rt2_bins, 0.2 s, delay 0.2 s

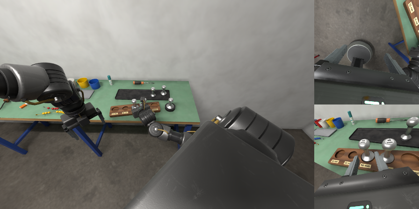R 607 -334 77, 87 -24 -42, -27 -96 0, 46. L 527 -34 208, 0 0 -100, 0 -100 0, 110. Camera 110 -56 661, 51 -48 -71, -69 -73 0

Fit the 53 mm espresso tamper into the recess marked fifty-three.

0 129 128 128 127 128 128 148 128 128 128 128 128 128 0
